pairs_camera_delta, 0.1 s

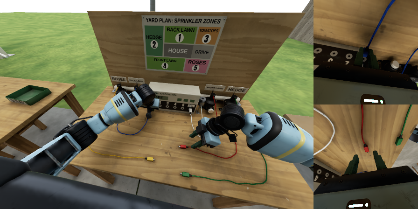R 173 173 495, -40 63 67, -11 69 -72, 44. L -35 29 676, 8 38 92, -98 -12 13, 15. Base. Camera 544, 0 -72 -69

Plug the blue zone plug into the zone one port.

R: position x=+0 y=+0 z=+0 | L: position x=+2 y=-5 z=+4 grip=-15 | base forward=+0 left=+0 turn_left=+0.0
